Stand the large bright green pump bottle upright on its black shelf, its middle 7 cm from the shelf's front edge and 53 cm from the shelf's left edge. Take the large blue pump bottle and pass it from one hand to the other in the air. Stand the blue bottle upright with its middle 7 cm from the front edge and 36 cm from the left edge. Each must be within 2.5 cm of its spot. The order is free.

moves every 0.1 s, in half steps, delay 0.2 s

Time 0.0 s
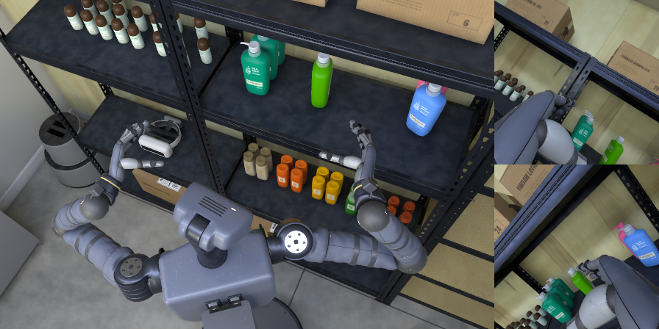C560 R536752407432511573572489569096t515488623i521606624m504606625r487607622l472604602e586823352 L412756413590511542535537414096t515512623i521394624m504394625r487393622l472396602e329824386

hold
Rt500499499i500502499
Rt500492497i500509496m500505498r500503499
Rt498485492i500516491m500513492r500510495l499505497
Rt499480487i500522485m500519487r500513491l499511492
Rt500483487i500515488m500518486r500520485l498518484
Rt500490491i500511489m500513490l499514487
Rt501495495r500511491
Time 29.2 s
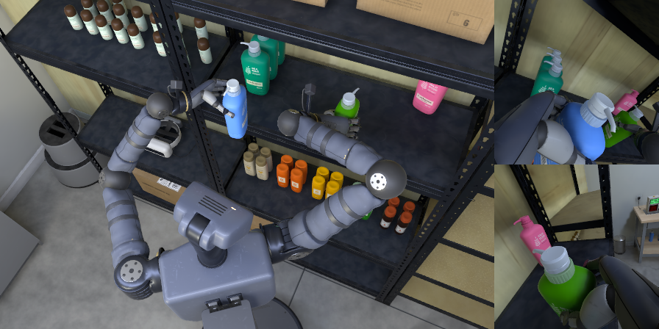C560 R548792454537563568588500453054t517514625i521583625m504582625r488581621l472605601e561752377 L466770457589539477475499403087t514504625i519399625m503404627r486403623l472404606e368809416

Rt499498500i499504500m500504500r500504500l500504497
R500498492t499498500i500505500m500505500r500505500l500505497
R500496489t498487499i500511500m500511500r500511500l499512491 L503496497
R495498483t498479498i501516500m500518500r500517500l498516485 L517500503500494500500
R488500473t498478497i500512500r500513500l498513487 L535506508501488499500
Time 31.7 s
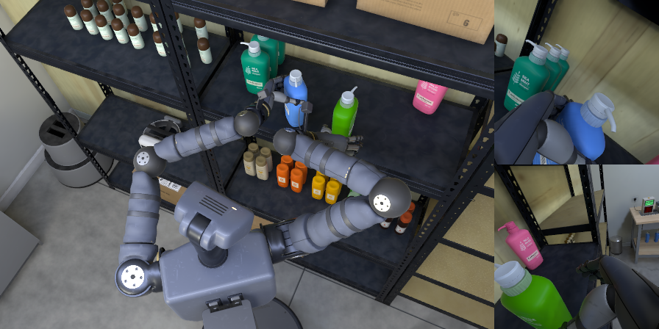C560 R544790437536564568588500453094t515492624i521602626m504601625r487602622l472601604e560750364 L511782474589536529530502405087t514504625i519399625m502404627r487403623l472404606e401787417

hold
Lt504461501r500503500
hold
L499504496e496496498
L497514497e493494498
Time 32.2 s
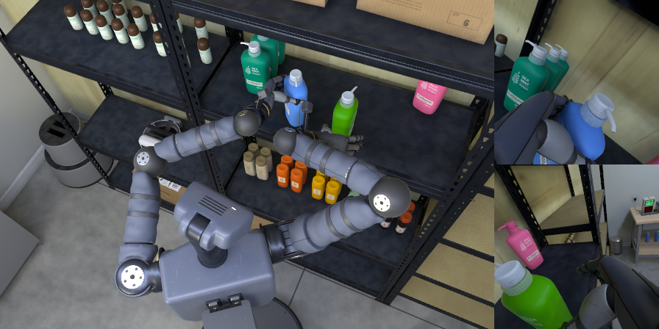C560 R544790437536564568588500453094t515492624i521602626m504601625r487602622l473599605e561750364 L511781474589536529530502405087t514504625i519399625m502404627r487403623l472404606e402787417

L497520497e490496498
L497520497r500504501e490496498
L497518497e493496498
L497516497501500499500e493494498
L497508497
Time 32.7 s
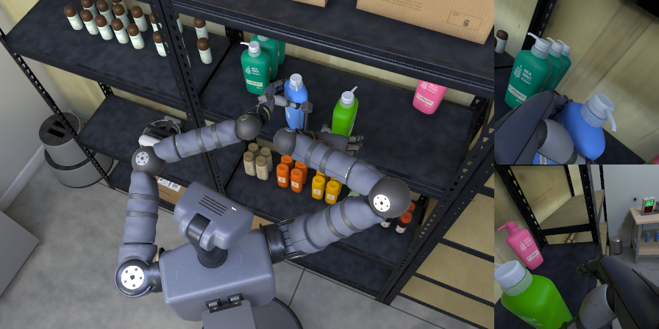C560 R544790437536564568588500453094t515492624i521602626m504601625r487602622l473599605e561750364 L511787474589536529530502405087t514504625i519399625m502404627r486403623l472404606e401786417

hold
hold
hold
Lt501467501i501515502m501516499r500502500e500492497
Lt499486502i500506501m500506500r500501500
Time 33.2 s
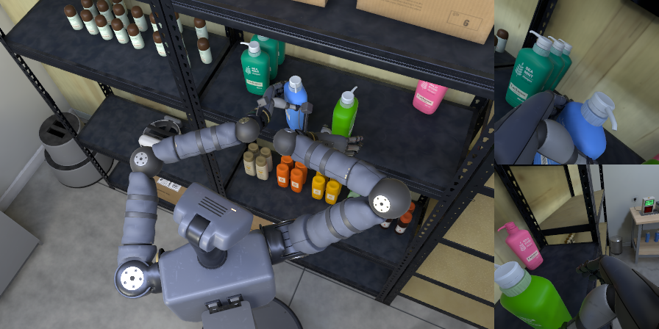C560 R544790437536563568588500453094t515492624i521602626m504601625r487602622l473599605e560750364 L511788473589535529530503405087t517504625i520399625m503404627r487404623l472404606e400786417

L496502501t499501500i500499500m500499500r500499500e497484494
Lt498503499i500497500m499498500r500498500l500498499e496482493
L496500501t498503498i500497499m499497500r500497500l500497499
L493498501t499503498i500498499m500496500r500496500l500496498
L484498498t498509495i500488493m500484494r500487495l499486491
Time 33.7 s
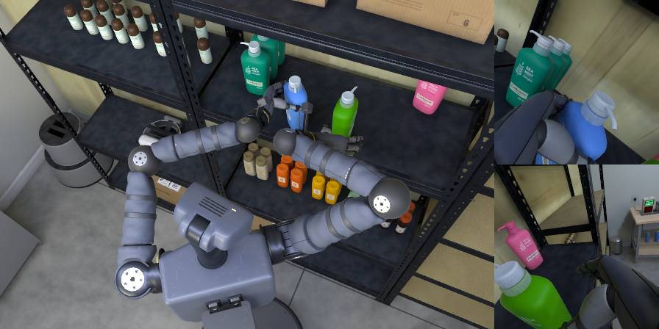C560 R544790437536563568588500453094t515492624i521602626m504601625r487602622l473599605e560750364 L511788473589535529530502405095t518508624i520396625m503402627r487402623l472403606e399782415

L473498492t503517490i501484490m501484493r501488495l500487492
L457496486t498517489i501487492r501489495
L440492480t498508496i501496497r501492496l500494496e441490495
L429490477t499500501i500500501e428498494
L424488475t503496503
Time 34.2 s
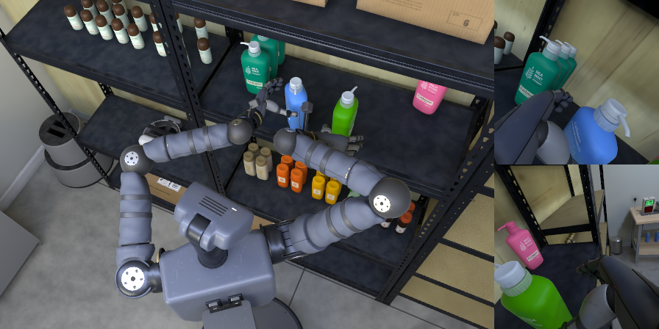C560 R544790437536563568588500453094t515492624i521602626m504601625r487602622l473599605e560750364 L504787471589535529531502405096t515525615i521383617m504385620r487388618l472388597e393782415

L431490477t503497502i500501501
L441492481t500499501r500499500
L458496485t499500500
L472496491
L487498495
